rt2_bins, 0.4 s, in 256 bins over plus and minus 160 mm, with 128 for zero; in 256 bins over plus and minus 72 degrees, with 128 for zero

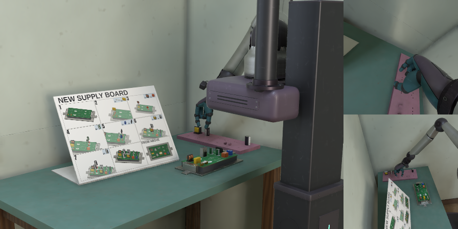R 607 -230 93, 0 11 -99, 100 -4 0, 20, tips 15 22 124, 16 71 125, 6 43 74, -10 40 66, -21 40 59. Base. Camera -822 1010 513, 78 -59 -20, -60 -80 0

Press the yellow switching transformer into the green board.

0 158 103 122 135 128 82 202 128 128 128 128 128 128 128 128 128 128 128 128 128 128 128 128 128 128
